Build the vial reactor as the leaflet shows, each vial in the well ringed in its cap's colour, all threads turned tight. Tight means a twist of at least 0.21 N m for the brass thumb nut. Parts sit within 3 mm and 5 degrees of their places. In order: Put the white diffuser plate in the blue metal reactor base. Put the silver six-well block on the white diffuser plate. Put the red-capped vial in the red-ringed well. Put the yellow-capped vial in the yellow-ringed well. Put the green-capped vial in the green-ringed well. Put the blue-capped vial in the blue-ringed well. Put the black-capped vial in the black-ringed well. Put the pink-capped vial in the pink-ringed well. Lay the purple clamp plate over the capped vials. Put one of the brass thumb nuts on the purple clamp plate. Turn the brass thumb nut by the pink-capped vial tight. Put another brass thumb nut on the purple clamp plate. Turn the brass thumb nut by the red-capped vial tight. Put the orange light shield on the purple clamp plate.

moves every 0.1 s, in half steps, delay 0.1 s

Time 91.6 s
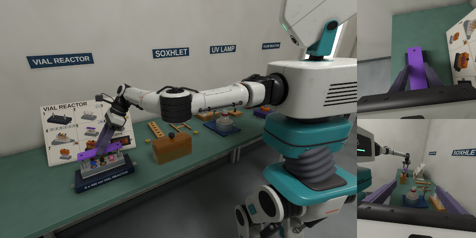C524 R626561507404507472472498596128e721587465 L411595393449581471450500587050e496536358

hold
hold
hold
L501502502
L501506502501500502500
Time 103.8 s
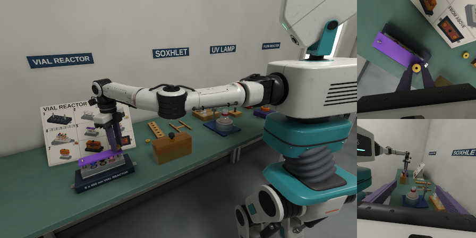C524 R626561507404507472472498596128e721587465 L428598403500600500538500593027e493536366

L501500502500606500500
L501500502500606500500
L501500502499604498500
L501500502500604500500e495506504
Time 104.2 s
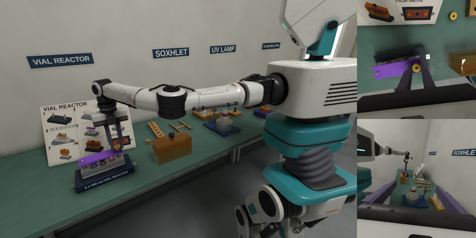C524 R626561507404507472472498596128e721587465 L428598403500600500593500537027e493536366

L501500502502606499500
L501500502501606497500
L501500502500604500500
L501500502500604500500
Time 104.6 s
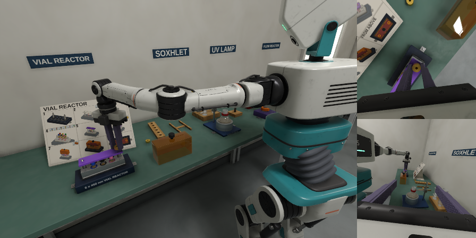C524 R626561507404507472472498596128e721587465 L427598403500600500591500459027e493537366

L501500502499604498500
L501500502500604500500
Re499500498 L501500502500606500500e498506501
L501500502499606498500
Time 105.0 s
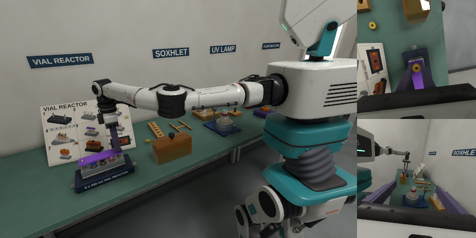C524 R626561507404507472472497596128e721587465 L427599403500600500535500406027e493536366

L501500502500598500510
L501500502500560500509
hold
L501500502500504500500
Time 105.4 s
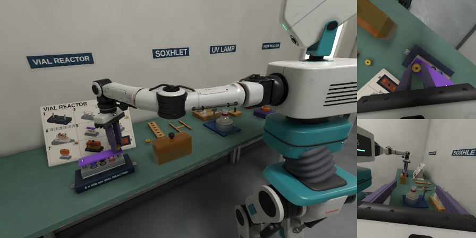C524 R626561507404507472472498596128e721587465 L427599403500600500470500404027e493536366

hold
hold
L499500498500492500500
L499500498500454500500
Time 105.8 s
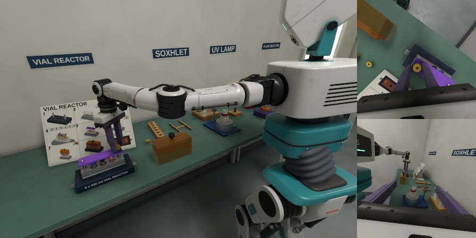C524 R626561507404507472472498596128e721587465 L428599403500600500469500405036e493536366

L499500498500414500500
L500500500500398500500
L500500500500394500500e498506501
L500500500500394500500
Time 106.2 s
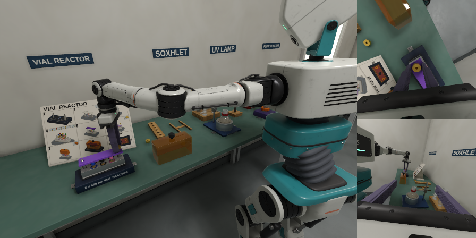C524 R626561507404507472472498596128e721587465 L427599403500600500522500402036e493536366

L500500500500394500500
L502500499500394500500
L501500502500396500500
Re499500498 L500500500500396500500e500504500
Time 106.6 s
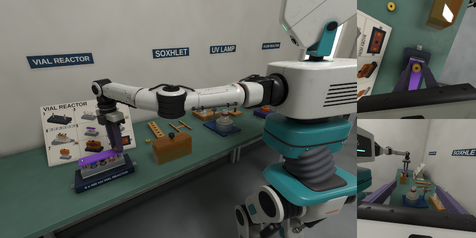C524 R626561507404507472472498596128e721587465 L428599403500600500586499449036e493536366

L500500500500394500500
L500500500500394500500
L500500500500394500500
L500500500500394500500
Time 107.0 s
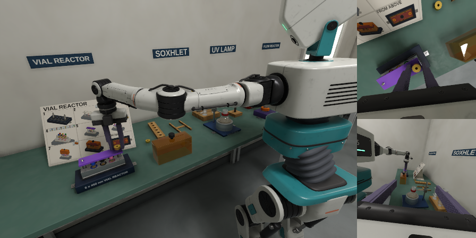C524 R626561507404507472472497596128e721587465 L428599403501600500597499526036e493537367

L500500500500394500500e499504498
Re504494501 L500500500500394500500
L500500500498396501500
L500500500498396501500e499502498
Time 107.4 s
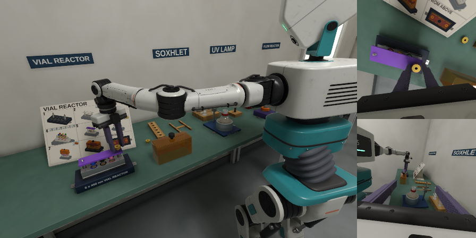C524 R626561507404507472472498596128e721587465 L428599403501600500548499588036e493537366

L500500500500394500500
L498500501500394500500
L500500500500394500500
L501500502500394500500e497506497
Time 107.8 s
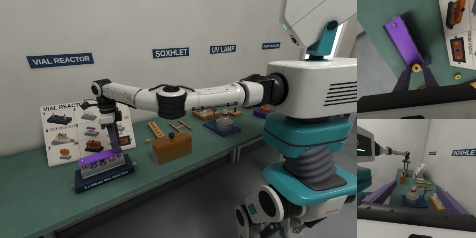C524 R626561507404507472472497596128e722586465 L427599403500600500470500595036e493537366

L500498500498394501500
L500500500498396501500
L500500500500396500500
L499500498500394500500
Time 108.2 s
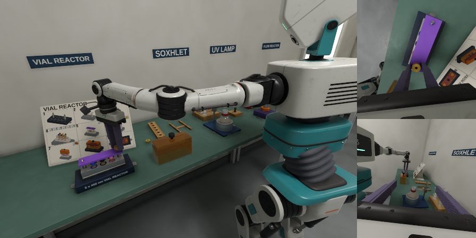C524 R626561507404507472472498596128e722586465 L428599403500600500410500545036e493537366

L499500498500400500492
L500500500500436500500e498506501
L500500500500474500500
L501500502500492500492
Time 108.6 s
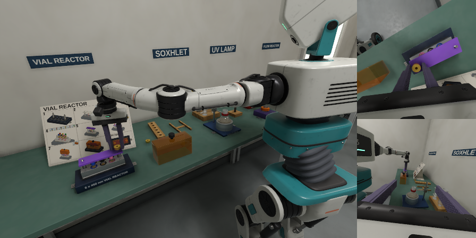C524 R626561507404507472472498596128e722587465 L427598403500600500402500479028e493537366

hold
L500500500500502500492
hold
L500500500500500500500
